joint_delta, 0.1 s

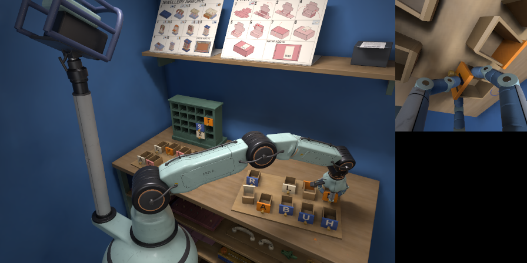R joints 44 68 41 22 57 -64, 572 -469 55, 31 5 -95, 93 18 31, 35, tips 0 -10 142, 30 11 145, -32 13 145. Torso joints 307. Base. Camera -458 -532 871, 71 52 -47, 56 -82 -6

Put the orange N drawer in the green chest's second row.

R490436574500488506485t500503499i479494492m521494493 B500500500
